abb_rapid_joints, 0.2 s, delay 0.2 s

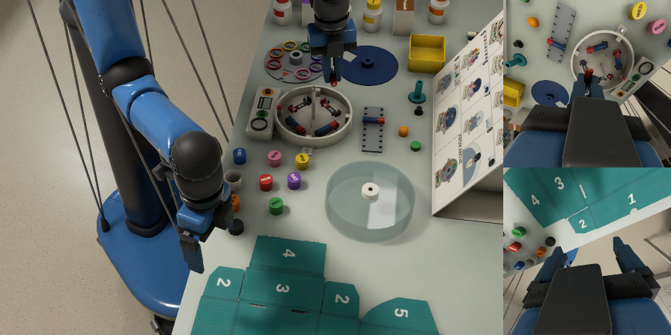R joints 34 8 102 0 -110 -34, 411 -442 144, 0 0 -100, 0 -100 0, 94. L joints -24 4 106 0 -106 -34, 434 60 136, 5 -3 -100, -84 -53 -3, 13. Torso joints 833. Base. Camera 830 -1006 1113, -33 58 -75, 89 45 -5
T_ROB_R: MoveAbsJ [34.3,8.5,101.5,0.0,-110.0,-34.3], vmax, fine, tool0;
T_ROB_R: g_MoveTo 94.0;
T_ROB_L: MoveAbsJ [-23.6,3.8,105.7,0.2,-106.1,-34.1], vmax, fine, tool0;
T_ROB_L: g_MoveTo 12.9;
Set_torso [833.0];
Set_base [0.0,0.0,0.0];

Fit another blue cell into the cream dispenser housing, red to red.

T_ROB_L: MoveAbsJ [-27.3,-6.2,114.0,0.2,-103.2,-61.7], vmax, fine, tool0;
T_ROB_L: g_MoveTo 8.2;
Set_base [-0.1,0.0,0.0];
